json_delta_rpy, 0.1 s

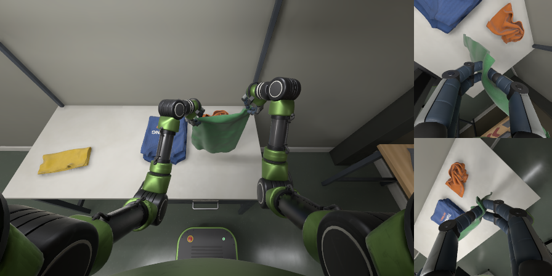R 626 -192 1260, 26 0 -97, -68 -71 -18, 0, tips 0 -8 145, 12 8 146, -12 6 143. L 627 43 1176, 24 -17 -96, 71 -65 29, 0, tips 0 11 146, 12 -6 147, -12 -5 147. Base. Head 0 57. Camera 105 -1 1831, 54 0 -84, 0 -100 0

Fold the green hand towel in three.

{}
